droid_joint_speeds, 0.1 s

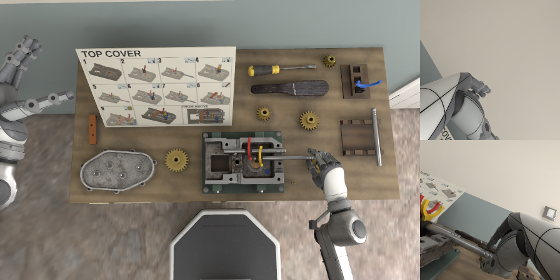R joints -30 17 -12 113 -48 5 69, 440 -245 68, 68 29 -67, 71 0 71, 12, tips 15 31 135, 16 70 136, 7 47 79, -10 43 71. L joints -20 92 8 125 -49 -20 -130, 548 348 510, 60 -80 9, -80 -60 3, 104, tips 9 10 133, 25 -112 135, 7 -113 135, -11 -113 131. Torso joints 817. Base. Camera 318 53 1051, 18 1 -98, -1 -100 -1

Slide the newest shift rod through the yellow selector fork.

[0.06, 0.22, 0.07, 0.01, 0.18, -0.04, 0.05, 0.89, 0.000, 0.000, 0.000, 0.000, 0.000, 0.000, 0.000, 0.000, 0.000, 0.000, 0.000, 0.000, 0.02, -0.01, -0.02, -0.01, -0.02, 0.01, 0.00, 0.00, 0.000, 0.000, 0.000, 0.000, 0.000, 0.000, 0.000, 0.000, 0.000, 0.000, 0.000, 0.000, 0.003, 0.000, 0.000, 0.00]
